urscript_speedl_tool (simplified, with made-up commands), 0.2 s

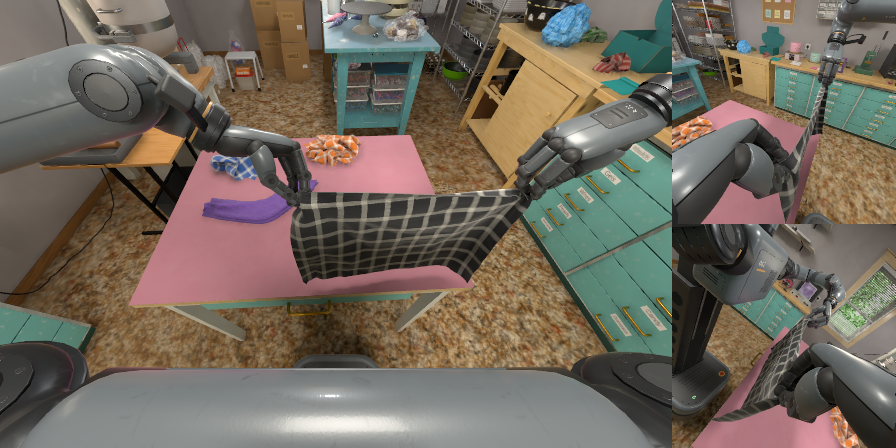R 333 266 259, -8 100 -1, -99 -8 -8, 0, tips 13 47 120, 24 52 123, 6 58 125, -13 50 121. L -63 271 241, 37 78 -51, -69 -13 -71, 0, tips 15 -47 120, 24 -54 124, 6 -57 125, -13 -50 121. Base. Head 0 54. Camera 700, 0 81 58, 100 0 0

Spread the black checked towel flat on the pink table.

right: speedl(in_tool([0.030, -0.003, 0.075, 0.03, 0.03, -0.02]), a=5)
right: rq_move(255)
right: set_thumb([0.000, 0.000, 0.000])
right: set_index([0.000, 0.000, 0.000])
right: set_middle([0.000, 0.000, 0.000])
right: set_ring([0.000, 0.000, 0.000])
left: speedl(in_tool([-0.031, 0.010, 0.079, -0.07, 0.07, 0.05]), a=5)
left: rq_move(255)
left: set_thumb([0.000, 0.000, 0.000])
left: set_index([0.000, 0.000, 0.000])
left: set_middle([0.000, 0.000, 0.000])
left: set_ring([0.000, 0.000, 0.000])
set_base([0.000, 0.000, 0.00])
set_head([0.00, 0.00])
